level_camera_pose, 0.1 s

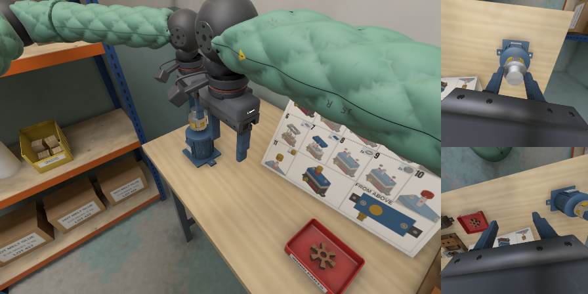R 8 289 317, 0 100 0, -62 0 79, 73. L -79 340 521, 1 100 0, -50 1 87, 44. Camera 520, -2 68 73, 100 2 0
R502572329500600500438500579073 L480585380501600500450501587044

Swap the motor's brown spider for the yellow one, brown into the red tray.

L481585380501600500450501587075
